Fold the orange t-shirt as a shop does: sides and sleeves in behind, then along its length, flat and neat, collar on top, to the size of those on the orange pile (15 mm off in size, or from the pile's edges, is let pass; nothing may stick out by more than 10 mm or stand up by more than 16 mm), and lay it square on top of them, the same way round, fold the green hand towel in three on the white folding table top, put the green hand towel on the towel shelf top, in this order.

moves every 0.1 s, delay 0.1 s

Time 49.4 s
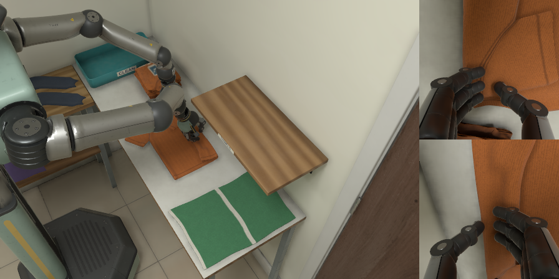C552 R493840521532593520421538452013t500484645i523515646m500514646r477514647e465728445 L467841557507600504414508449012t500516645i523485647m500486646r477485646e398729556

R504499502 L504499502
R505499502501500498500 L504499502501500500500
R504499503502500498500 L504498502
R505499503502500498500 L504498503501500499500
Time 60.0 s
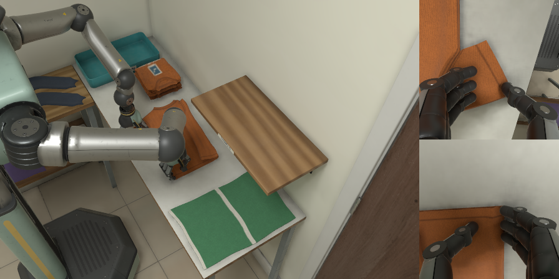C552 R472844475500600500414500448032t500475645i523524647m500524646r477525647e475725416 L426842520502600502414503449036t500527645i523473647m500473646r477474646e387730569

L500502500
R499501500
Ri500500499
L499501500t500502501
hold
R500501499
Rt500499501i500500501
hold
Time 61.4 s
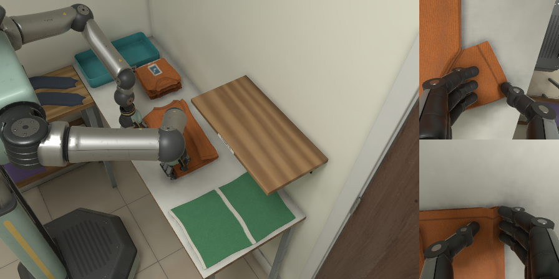C552 R473844475500600500414500448026t500478645i523521646m500521646r477521647e475725416 L426842520502600501414503449032t500525645i523477647m500476646r477476646e387730569

R502502501t500505500i500495500m500496500r500495500 L503501503t500496500i500505500m500504500r500504500
R502502501i500496500m500496500r500495500 L503501503t500496500i500505500r500504500
R501501501t500504500i500496500m500496500r500495500 L503501502t500496500i500505500m500504500r500504500
R501501501t500504500i500496500m500496500r500495500 L503501502t500496501i500505500m500504501r500504501
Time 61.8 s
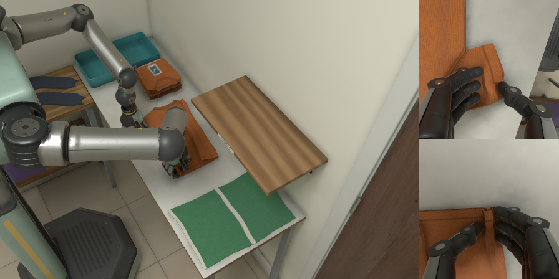C552 R474844476500600500414500448017t500483645i523516646m500517646r477515646e475726417 L428842521502600501414503448023t500521645i523483647m500480646r477481646e387730569

R502502501t500504500i500496500m500496500r500495500 L503502502t500496501i500505500r500504501
R502502501t500504500i500496500m500496500r500495500 L503502503t500496500i500505500m500504500r500505500
R501501501t500504500i500496500m500496500r500496500 L502501503t500495500i500505500m500505500r500506500
R502501501i500496500m500496500r500495500 L502501502t500495500i500505500m500505500r500506500
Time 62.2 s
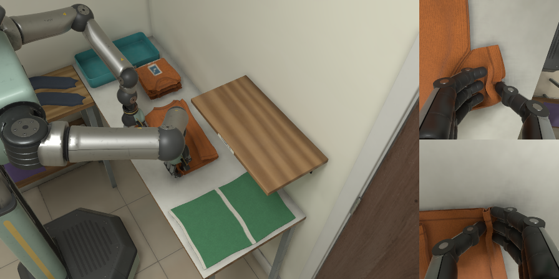C552 R475844477500600500414500448007t500487644i523511646m500512646r477510646e474726417 L429842522502600501414503449015t500517645i523489647m500485647r477486647e387730568

Rt500504500i500496500m500496500r500495500 L502502502t500495500i500505500m500505500r500505500
R500502500i500496500m500496500r500495500 Lt500496500i500506500m500505500r500506500
Rt500504500i500496500m500496500r500495500 L499501500t500496500i500506500m500505500r500506500
Ri500496500m500495500r500495500 Lt500496501i500506500m500505500r500506500
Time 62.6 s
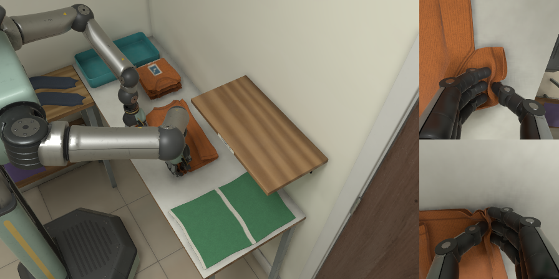C552 R475844477500600500414500448002t500490645i523507646m500510647r477505647e474726418 L430842522503600502414503448004t500512645i523494647m500491647r477492647e387730568

Rt500499500i500496500m500495500 L499502500t500496501m500506500r500506500
R499502499i500496501m500499500 Lt500495500m500506499r500505499
R500502499t500503499i500500499m500498499r500498499 Lt500500499m500508499
Rt500514494i500496497m500493497r500494497 Lt500491496i500505498m500507497r500505498
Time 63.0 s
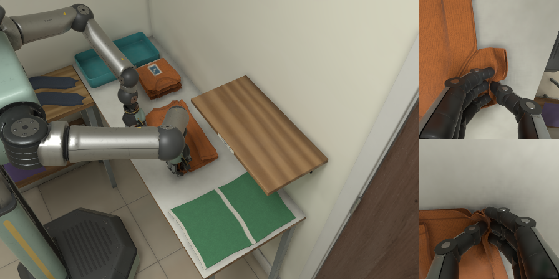C552 R475844477500600500414500448002t500488645i523503647m500508647r477502647e474726418 L430842522503600502414503449000t500510646i523499647m500492648r477498647e387730568

Rt500522489i500492495m500488495r500489494 Lt500481491i500510495m500512494r500509496
Rt500526485i500489495m500485493r500487493 Lt500473485i500514493m500516492r500513494
Ri500492496 Lt500473484i500511494m500517492r500510494
Lt500475485
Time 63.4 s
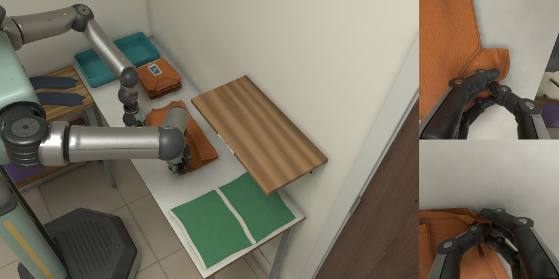C552 R476844477500600500414500448000t500492644i523495642m500510647r477495643e474726418 L430842522503600502414503448000t500507645i523507643m500491648r477508643e387730568

Lr500502498
R499500498 L499499501i500505497
R499499498500501499500 L500496501
R499497499 L501492501
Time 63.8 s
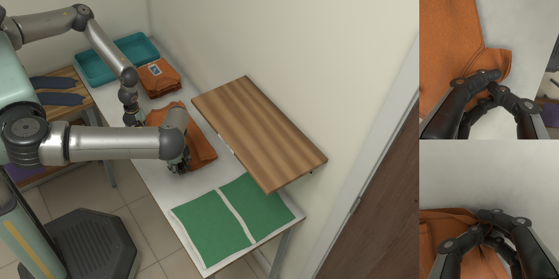C552 R476844477500600500414500448000t500493644i523492640m500511647r477494643e474726418 L430842522503600502414503448000t500505644i523509643m500490648r477512640e387730568

R499496499501500499500 L501489501
R499495499501500499500 L501488501m500521491
R500495499501500498500t500521487m500481493 L502488502
R500495500501500498500 L504487503
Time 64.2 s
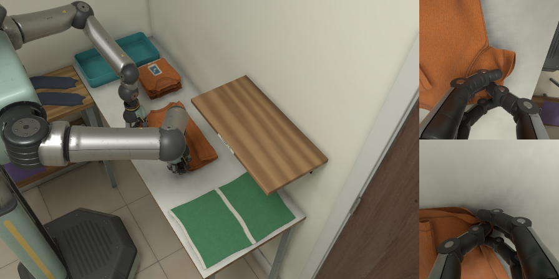C552 R475843477501600501414502449000t500495643i523492640m500512647r477494643e475725416 L431838523503600502414503448000t500504643i523509642m500488649r477512640e387728569

R500495500501500498500 L504487503
R500495500 L505488503t500482489m500523490
R501495500501500498500 L506488503t500483489
R501495500501500498500r500496498 L508487504
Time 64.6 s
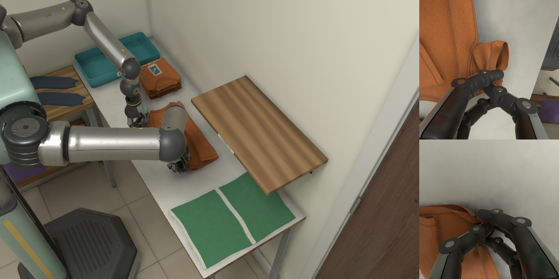C552 R476841477504600502414505449000t500496643i523492640m500513648r477492642e475724415 L433832524503600502414503448000t500500641i523512641m500487649r477512640e387725570

R501496501501500498500 L508487505499500501500
R501496501501500498500 L510488506e505489498
R501496501501500498500m500479491 L512489507499500501500e505491497
R502496501502500498500 L512490507e504494497
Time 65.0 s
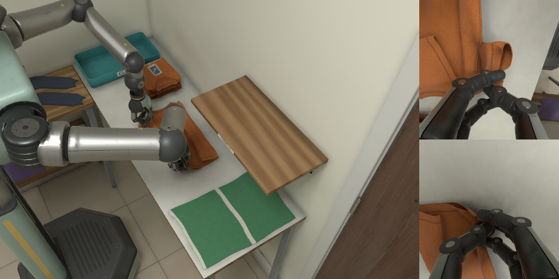C552 R477839477507600504415508449000t500498642i523492640m500514648r477491642e475723414 L438827527502600501414502448000t500500641i523513640m500487650r477512640e388721570

R502497501502500498500 L512492508500500501500
R502497502501500498500 L513493508
R503497502501501498500 L514494508
R503497502501501498500 L514496509
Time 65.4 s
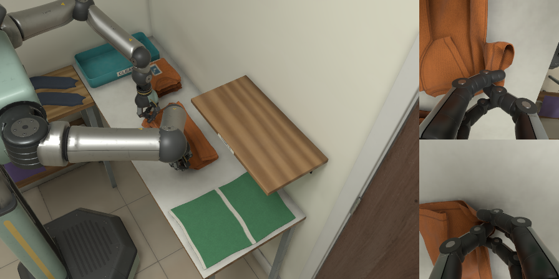C552 R479838478510599506415512449000t500498642i523492640m500514648r477491641e476722413 L444824530500600500414500448000t500500641i523513640m500487650r477512640e390719568

R503498502501500498500m500478491 L514496509
R503498503502500497500 L514497509
R503499502 L515499509500500500500
R503499501501500498500 L514501508499500500500
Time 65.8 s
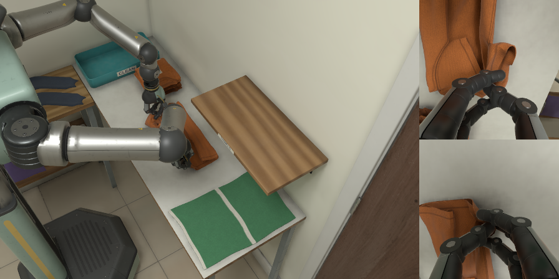C552 R480837480513599508415516450000t500499641i523492640m500514649r477490641e476722413 L451823534500600500414500449000t500500641i523513640m500487650r477512640e392718566

R503499502501500498500t500516490 L513503508499500501500
R502500502501500498500 L513505508
R502500502502500498500i500499500 L512506508500500501500
R502500502502500498500r500498499 L512507507
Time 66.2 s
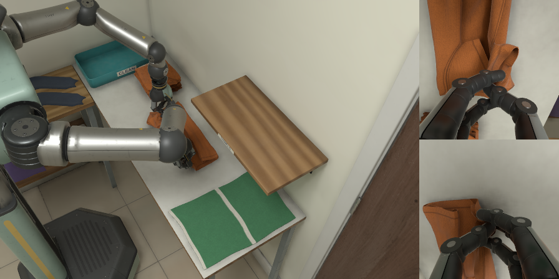C552 R482837481516598509415519450000t500500641i523492640m500515649r477490641e476722413 L457825538498600499414498448000t500500641i523513640m500487650r477512640e396719562

R502500501501500498500 L511507506499500500500
R502501501 L509507505499500501500
R502501502501500498500r500498499 L507508505
L507509505500500501500
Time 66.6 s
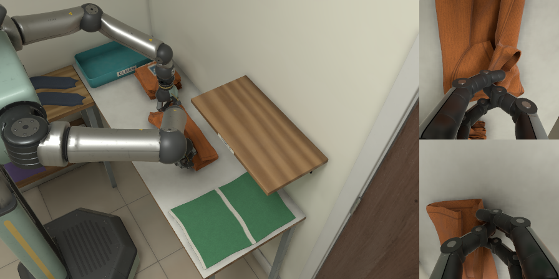C552 R483838481518598511416521450000t500500641i523491640m500515649r477490641e476722413 L462828540497600498414496448000t500500641i523513640m500487650r477512640e400722556

R501500500 L506508504
R501500501500500499500 L506508503
R500501501501500499500 L504509503499500500500
R500501501501500499500 L504508503
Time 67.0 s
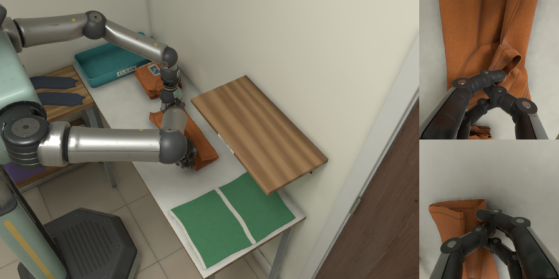C552 R484839482520597512416523450000t500500641i523491640m500515649r477489641e475723413 L466833542495600497414495449000t500500641i523513640m500487650r477512640e403725550

R500501500 L503506502500500501500
L501504501
L499501500
hold
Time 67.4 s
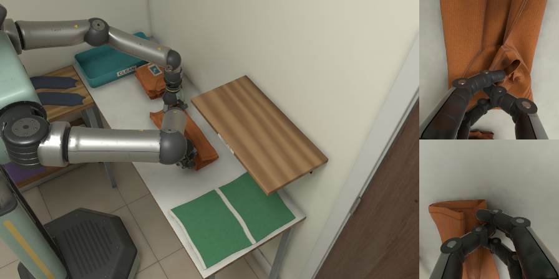C552 R485839482520597512416524450000t500500641i523491640m500515649r477489641e475723413 L467836543494600497414493449000t500500641i523513640m500487650r477512640e405729545

L498499500
hold
hold
R500499500 L498495500500500499500
L498490501
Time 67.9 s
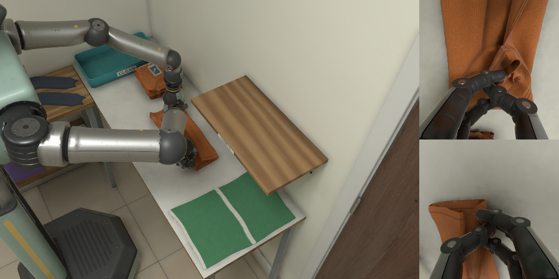C552 R485839482520597512416524450000t500500641i523491640m500515649r477489641e475723413 L468836543494600497414493449000t500500641i523513640m500487650r477512640e405729544

L498487502501500498500
L498487501e499489507
L499487501501500499500
L499488500501500499500
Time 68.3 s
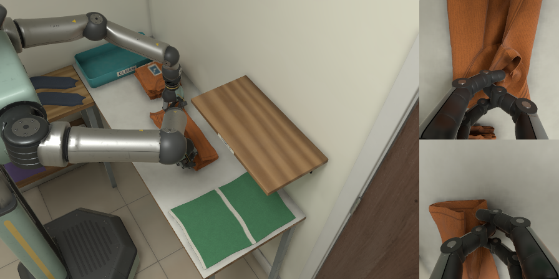C552 R485839482520597512416524450000t500500641i523491640m500515649r477489641e475723413 L468831543496600498414496449000t500500641i523513640m500487650r477512640e404725549

L498493500
hold
hold
hold
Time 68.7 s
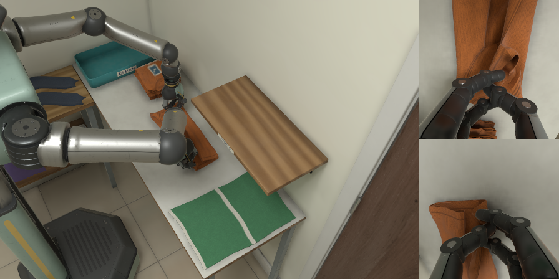C552 R485839482520597512416524450000t500500641i523491640m500515649r477489641e475723413 L468828543497600499414497449000t500500641i523513640m500487650r477512640e403722551

hold
hold
hold
L497499500
hold
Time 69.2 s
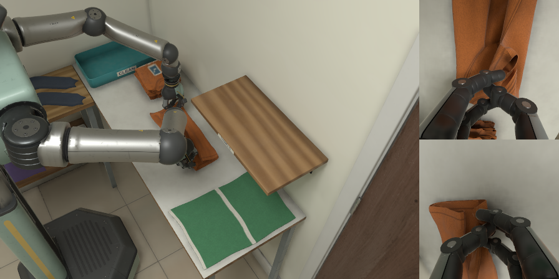C552 R485839482520597512416524450000t500500641i523491640m500515649r477489641e475723413 L468828544497600499414497449000t500500641i523513640m500487650r477512640e403722551

L498499500
hold
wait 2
R500499501500500499500 L499500501
R502499501t500510493i500504502m500481492r500504501 L501500502t500490493i500494502m500518492r500494503
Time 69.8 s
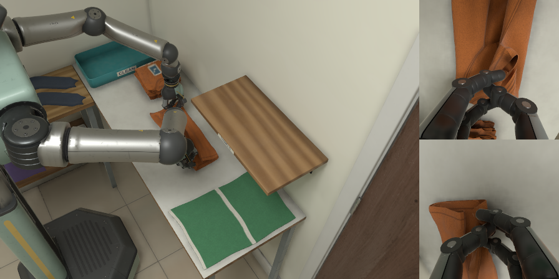C552 R485839482521597512417524450000t500500641i523491640m500515649r477489641e475723413 L467828544497600499414497449000t500500641i523513640m500487650r477512640e403722551

R503500502501500499500t500494500i500517505m500494495r500516504 L501500502500500499500t500509500i500480505m500502496r500483505
R503500502501500499500t500479503i500523505m500505497r500530505 L501500502t500524503i500469506m500488497r500464506
R503499502501500498500t500475504i500526504m500509498r500525504 L501500502501500499500t500526504i500467504m500486497r500470504
R503499502t500478504m500510500r500519503 L502500502t500526503m500484499
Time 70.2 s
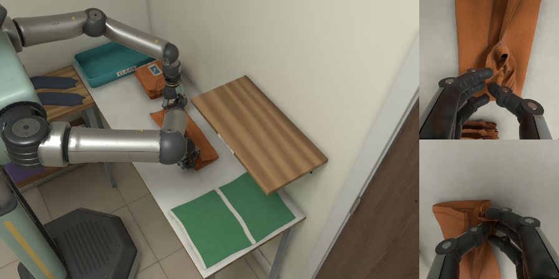C552 R486839483522597513417526451008t500490642i523508645m500516646r477509645e475724413 L469829545498600499414498449012t500512643i523491645m500482647r477488645e403723550

R503499502501500499500t500489502i500511501m500506500r500511501 L502500503t500515501i500485500m500491500r500488500
R503500503501500499500m500502500 L502500502500500499500i500493500r500493500
R503500503501500498500t500499500r500503500 L502500502m500499500
R503499503 L501500502
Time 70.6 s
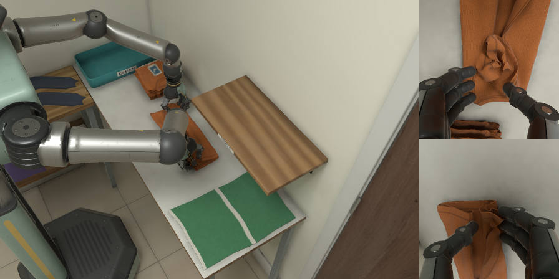C552 R488840484524596514417528451031t500475645i523523647m500524646r477523646e475724413 L470830546499600499414499449042t500530645i523472646m500471646r477472646e404723549

R503499502 L501500502501500499500
R503499502501500499500 L501500502
R502499502501500498500 L501500502
R502499501 L501500502500500499500
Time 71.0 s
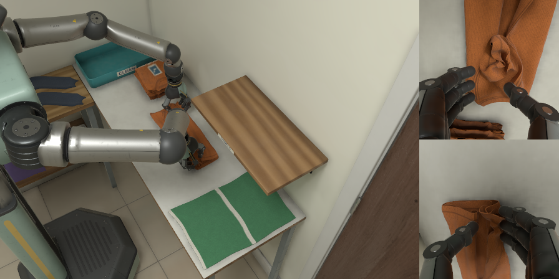C552 R490840485525596515418530451031t500475645i523523647m500524646r477523646e475724414 L472830547500600500414500449043t500531645i523471646m500471646r477472646e405724548

R501500501
L498499500
hold
hold
L495499497501500499500t500497500i500503500m500503500r500503500
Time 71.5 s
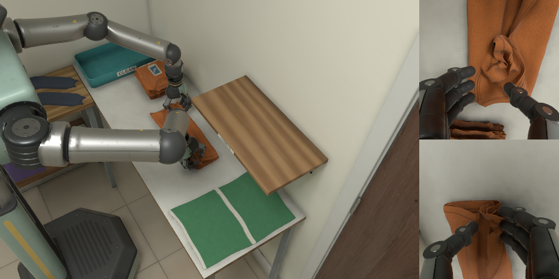C552 R491840486526595516418531451031t500475645i523523647m500524646r477523646e475724414 L472830547500600500414500449043t500531645i523471646m500471646r477472646e405724547

L492499493502500497500t500494500i500506500m500506500r500506500
L490500491503500496500t500491500i500509500m500509500r500509500
L489499490503500495500t500489500i500511500m500511500r500511500
L489499488503500494500t500498500i500501500m500501500r500501500
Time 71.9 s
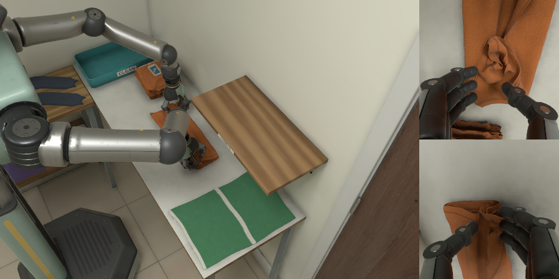C552 R491840486526595516418531451031t500475645i523523647m500524646r477523646e475724414 L471830545503600502414504449035t500528645i523475646m500475646r477475646e402723553

L489499488504500494500t500489497i500505499m500505499r500505499
L489500488504500493500t500499500i500502500m500502500r500502500
L489500488504500493500t500497501i500504501m500504501r500504501
L489501489505500493500t500499500i500500501m500501500r500500501
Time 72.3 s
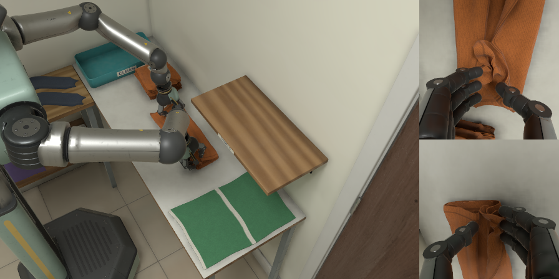C552 R491840486526595516418531451031t500475645i523523647m500524646r477523646e475724414 L466830540514599508415516449018t500518644i523483646m500482646r477483646e397723560

L490501489505500493500t500488496i500506498m500506498r500506498e495501505
L491501490504500493500t500499501i500502500m500502500r500501500e497501503
L493502492503500494500t500496499i500503499m500503500r500504499
L494507494t500504502i500499501m500499501r500499501e496510502
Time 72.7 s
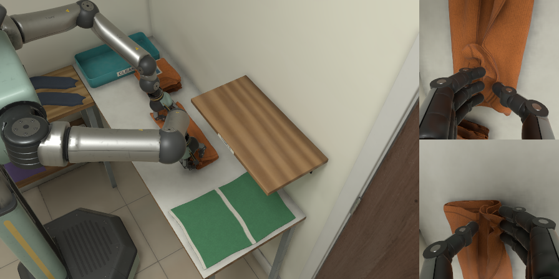C552 R491840486526595516418531451031t500475645i523523647m500524646r477523646e475724414 L462831536523596514417527451010t500513643i523486646m500486645r477486646e394723563

L494512495e495519500
L496514497
R499498500 L497514499r500499500
L498512499
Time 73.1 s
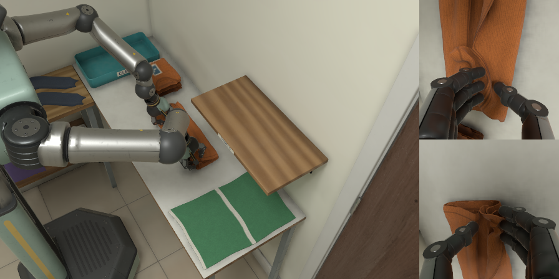C552 R491840486526595516418531451031t500475645i523523647m500524646r477523646e475724414 L460835533527595516419531451012t500516644i523486647m500486646r477486646e392729564

L499510499
L499508500
L499506500
L499503500
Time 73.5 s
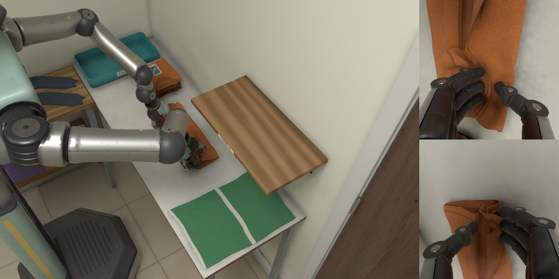C552 R491840486526595516418531451031t500475645i523523647m500524646r477523646e475724414 L460840533527595516418531451013t500516645i523485647m500485646r477485646e392732563

hold
hold
L500501501500500501500t500506501i500496500m500496500r500496500
L501501502498500503500t500511501i500492500m500492500r500492500
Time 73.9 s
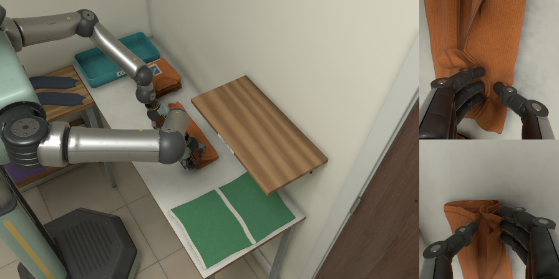C552 R491840486527595516418531451031t500475645i523523647m500524647r477523646e475724414 L460841533527595516418531451012t500515644i523485647m500485646r477485646e392732562

L502501502497500504500t500516501i500490500m500490500r500490500
L502500502497500504500t500521501i500489500m500489500r500489500
L501500501498500504500t500524500i500488500m500488500r500489500
L501501501498500504500t500526499i500488500m500488500r500488500
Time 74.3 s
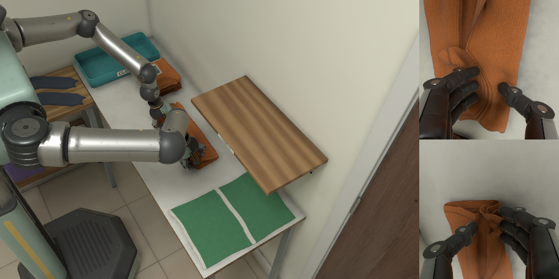C552 R491840486526595516418531451031t500475645i523523647m500524646r477523646e475724414 L462841534522597513417525450031t500525644i523476647m500476646r477476646e393732561

L500501501498500504500t500527499i500488500m500488500r500488500
L500501501498500503500t500527498i500488500m500488500r500488500
L501501501498500502500t500527497i500488500m500486500r500488500
L501501501499500502500t500524497i500488500m500487500r500488500
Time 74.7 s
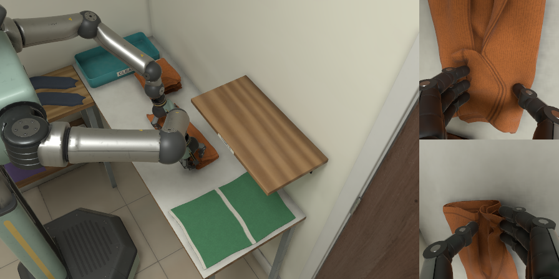C552 R491840486526595516418531451031t500475645i523523647m500524646r477523646e475724414 L463840535516598510416519449068t500548643i523461647m500462647r477461647e395731559

L500501501t500521497i500488500m500488500r500488500
L500500502499500501500t500518497i500489500m500489500r500489500
L500500502499500501500t500515497i500489500m500489500r500489500
L501500501499500501500t500512498i500489500m500490500r500489500
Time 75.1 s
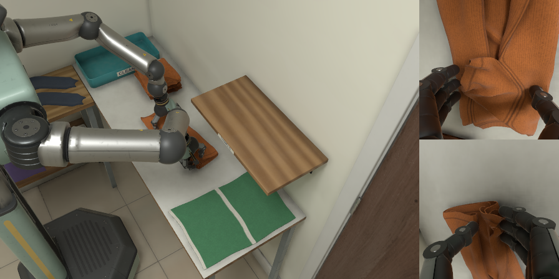C552 R491840486526595516418531451031t500475645i523523647m500524647r477523646e475724414 L464840535513599508415515449108t500572641i523447647m500446647r477447647e396732558

L502500501t500505500
L502500501499500501500t500499502
L502500502t500494503
L502499502500500501500t500492504
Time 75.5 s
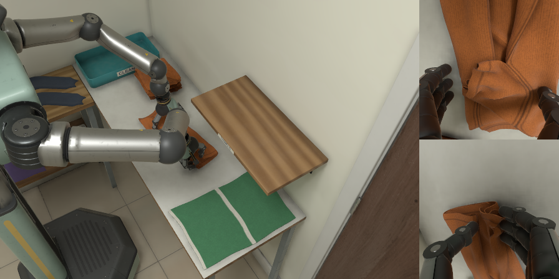C552 R491840486526595516418531451031t500475645i523523647m500524646r477523646e475724414 L465841536512599507415514449126t500581639i523437647m500437647r477437647e397732556

L501500502500500501500t500490504
L501500502t500490504
L502500502500500500500t500490503
L502500502500500500500t500490503
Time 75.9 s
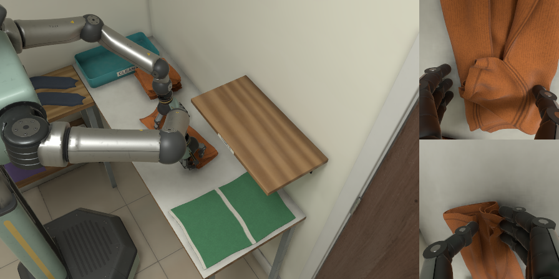C552 R491840486526595516418531451031t500475645i523523647m500524646r477523646e475724414 L466841537510599506415511449120t500574643i523436647m500437647r477436647e398732555

L502501502500500501500t500490502
L502501502t500491502
L502500502500500500500
L501500502t500494501
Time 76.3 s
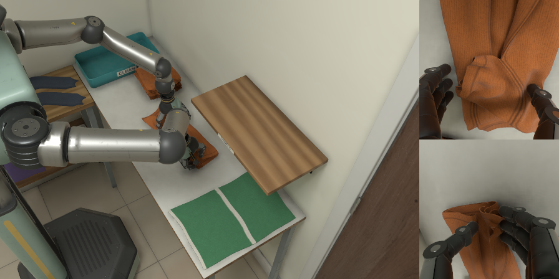C552 R491840486526595516418531451031t500475645i523523647m500524646r477523646e475724414 L467841537508600505415509449112t500567645i523436647m500437647r477436647e400732552

L502500502500500499500t500495501
L502501502
L502501502500500500500
L501500502t500498501
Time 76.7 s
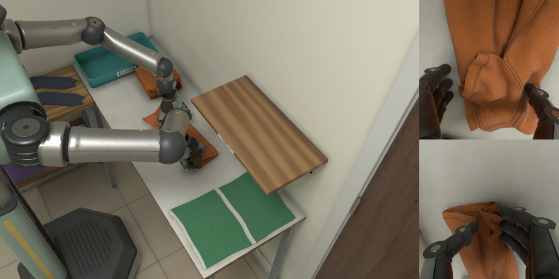C552 R491840486526595516418531451031t500475645i523523647m500524646r477523646e475724414 L468841538507600505415509449109t500563645i523436647m500437647r477436647e400732551

L501500501t500498501
L502500501500500499500t500499500
L502500502500500500500
L502500502t500499500
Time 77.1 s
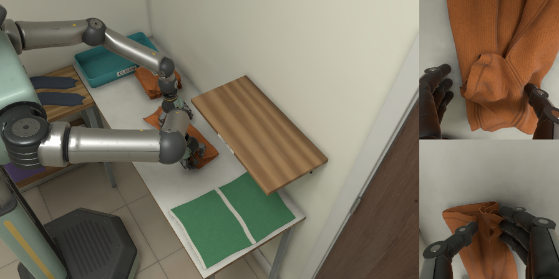C552 R491840486526595516418531451031t500475645i523523647m500524647r477523646e475724414 L470841539507600504415508449109t500564646i523436647m500437647r477436647e401732550

L502500502
L501500501t500500499
L501500501
hold
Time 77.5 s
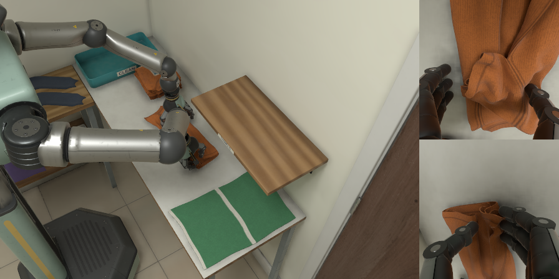C552 R491840486526595516418531451031t500475645i523523647m500524646r477523646e475724414 L471841540506600504415507449110t500564645i523436647m500437647r477436647e402733548

hold
Lt500500501
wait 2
R497498499t500496500i500504500m500503500r500504500
R495496499500500499500t500493500i500507500m500507500r500507500
R494495499501500499500t500490500i500510500m500510500r500510500
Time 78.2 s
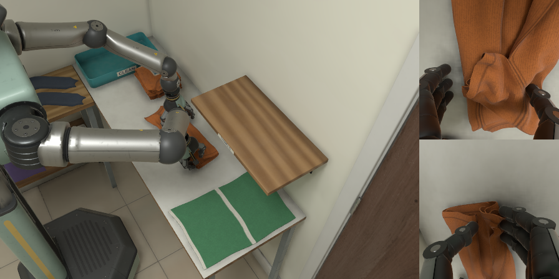C552 R491840485526595516418531451032t500474645i523524647m500524647r477524646e475724414 L471841540506600504414507449111t500566645i523436647m500437647r477436647e403733547

R493496498t500490500i500510500m500510500r500510500
R493497498500500499500
R492498498
R491499498r500501500
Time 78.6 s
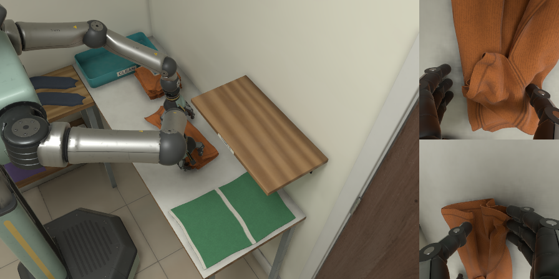C552 R488838485528595516419532452053t500464645i523535647m500535647r477535646e475724413 L471841540506600504414507449111t500565645i523436647m500437647r477436647e403733547

R492500498e500499503
R493500499500500501500
R493500499
R493501498
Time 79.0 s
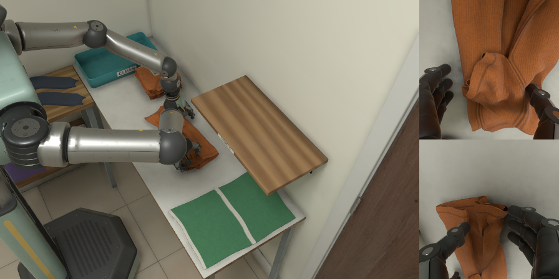C552 R485838484527595516419532451056t500463645i523536647m500536647r477536646e475723413 L471841540506600504414507449111t500565645i523436647m500437647r477436647e403733547

R493502498499500501500
R496503499
R498504501
R500505501498500504500
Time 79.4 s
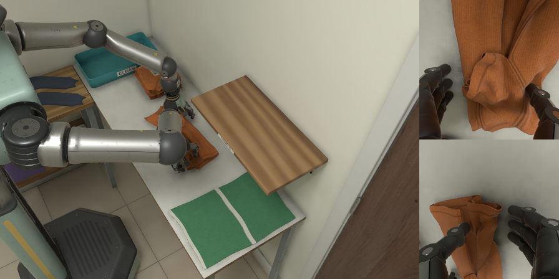C552 R483839484526595516418530451056t500463645i523536647m500536647r477536646e475724413 L471841540506600504414507449111t500565645i523436647m500437647r477436647e403733547

R500506500496500507500 Lt500500501
R499504500497500505500 Lt500500501
Lt500501500
hold
